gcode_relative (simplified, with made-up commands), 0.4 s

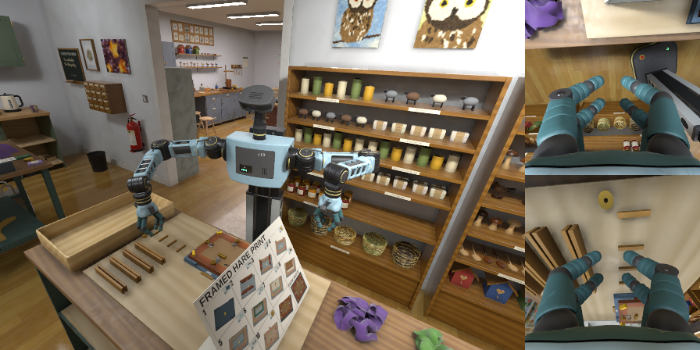R 442 -361 83, 7 21 -98, -95 31 0, 28, tips 18 -22 131, 19 22 131, -19 22 131, -19 -22 131. L 320 371 212, 0 0 -100, -32 -95 0, 21, tips 18 19 131, 19 -19 131, -19 -19 131, -19 19 131. Base. Camera 1159 336 787, -87 -25 -42, -29 96 4

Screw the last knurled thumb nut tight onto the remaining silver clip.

T1 G91 G1 X-7.6 Y-34.1 Z-3.7 A-0.1 B0.0 C1.2 S27.9
T2 G91 G1 X0.0 Y-0.4 Z0.1 A0.0 B0.0 C0.0 S21.2
